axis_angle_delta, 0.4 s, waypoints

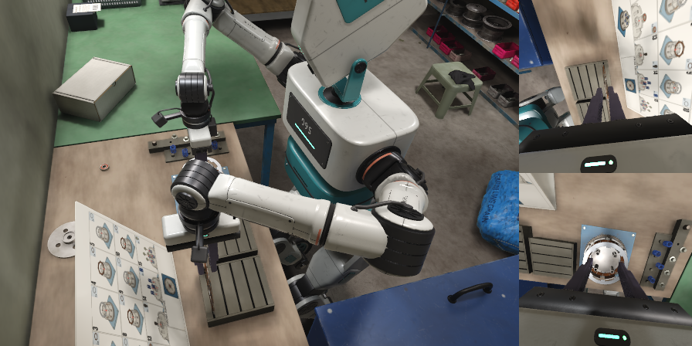R 395 -93 111, 0 0 -100, -16 -99 0, 60. L 482 207 158, -1 -1 -100, 99 -17 0, 14. Base. Camera 565 572 855, -31 -59 -74, -91 41 5

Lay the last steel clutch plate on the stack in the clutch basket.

right position: 0.0 0.0 -0.2; rotation: -0.46 -0.79 0.41 0.2; gripper: 6.2
left position: 0.0 0.2 -0.3; rotation: 0.67 -0.73 -0.13 0.6
base: 0.0 0.0 0.0
